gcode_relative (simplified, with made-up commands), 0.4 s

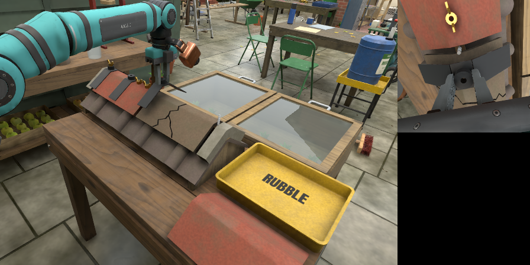R 861 114 245, 0 -1 -100, 100 -6 0, 29. Base. Camera 216 -544 618, 68 49 -55, 62 -78 6

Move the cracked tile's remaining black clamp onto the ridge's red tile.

G91 G1 X6.7 Y113.7 Z-0.4 A-0.2 B0.0 C0.0 S0.0
